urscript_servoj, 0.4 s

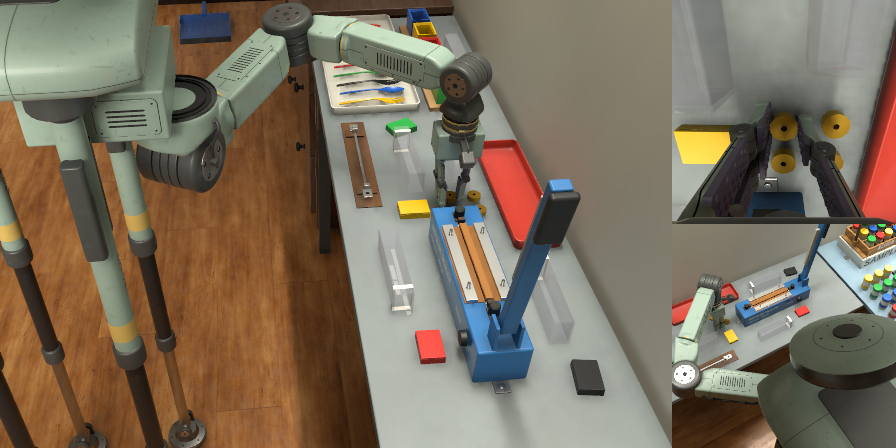R joints -63 97 85 106 82 93 46, 704 77 24, 0 0 -100, 100 -1 0, 23. Torso joints 585. Base. Camera 354 -1019 921, 9 75 -66, 99 -11 1
servoj([-1.0935, 1.6872, 1.4872, 1.8536, 1.4357, 1.6177, 0.8115])
rq_move(206)
set_torso([0.585])
set_base([0.000, 0.000, 0.0000])

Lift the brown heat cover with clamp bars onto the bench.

servoj([-1.0920, 1.6845, 1.4923, 1.8523, 1.4381, 1.6167, 0.8111])
rq_move(174)
set_base([0.000, 0.000, 0.0001])
